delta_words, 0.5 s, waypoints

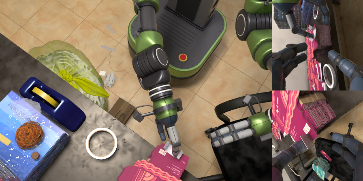R 102 770 118, 20 74 -64, -22 67 71, 55, tips 0 -37 146, 12 35 146, -12 36 146. L 224 736 122, -91 31 -29, 29 95 10, 39, tips 0 29 145, 12 -27 146, -12 -27 147. Camera 836, 1 94 34, 100 -1 0

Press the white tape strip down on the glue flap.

R right 3 near 2 open 1t500500500i500500500m500500500 L left 1 ccw 1 close 1t500499500i500500500m500500500
